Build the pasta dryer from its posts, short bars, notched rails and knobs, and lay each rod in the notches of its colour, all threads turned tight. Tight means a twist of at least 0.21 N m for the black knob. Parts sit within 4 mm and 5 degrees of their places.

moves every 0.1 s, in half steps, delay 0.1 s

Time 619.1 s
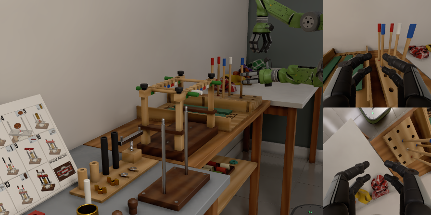C515 R634565784497600498411497455033t518475646i518525647m482524646r482475647e683524728 L603591722424514564565503576023t518519647i518480646m482480647r482520647e660562606

L565522569516508510500t500501500
L552516556511506507500
L535510541508506504500
L508504529504504502500
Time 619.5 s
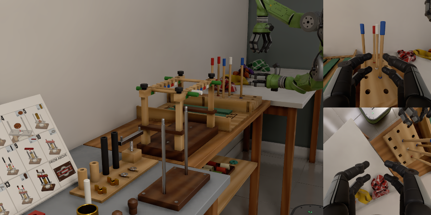C515 R634565784497600498411496455033t518475646i518525647m482524646r482475647e683524728 L616596735427501568568501573024t518520647i518480646m482480647r482520647e659564621

L489500522
L486498511
L494500502
hold
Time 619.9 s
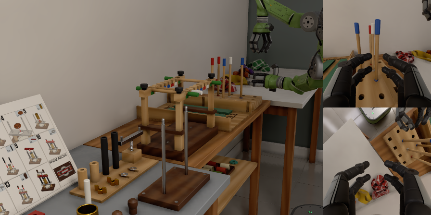C515 R634565784497600498411496455033t518475646i518525647m482524646r482475647e683524728 L614596740428500569569500572024t518520647i518480646m482480647r482520647e659563626

hold
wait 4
L499498498
L498498497
hold
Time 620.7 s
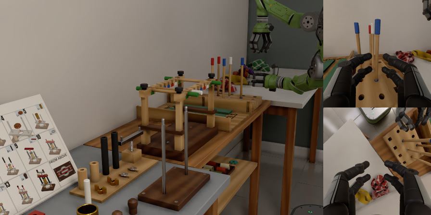C515 R634565784497600498411496455033t518475647i518525647m482524646r482475647e683524728 L614596740428501569569500572024t518520647i518480646m482480647r482520647e659563626

hold
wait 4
L487498510
L475498523
L468498530501500502500
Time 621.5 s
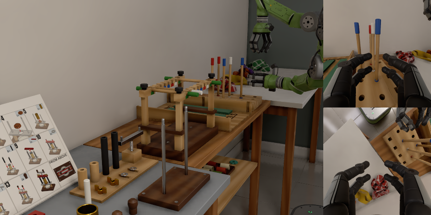C515 R634565784497600498411496455033t518475647i518525647m482524646r482475647e683524728 L613596741428500569569500572024t518520647i518480646m482480647r482520647e659563627

L466500532
L468498528
L476498519
L488498507
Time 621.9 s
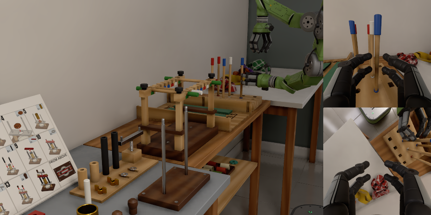C515 R634565784497600498411496455033t518475646i518525647m482524646r482475647e683524728 L606596748428499569569500572024t518520647i518480646m482480647r482520647e657561635

hold
hold
L502498499t500497500i500502500m500503500r500497500
Lt500495500i500504500m500505500r500495500
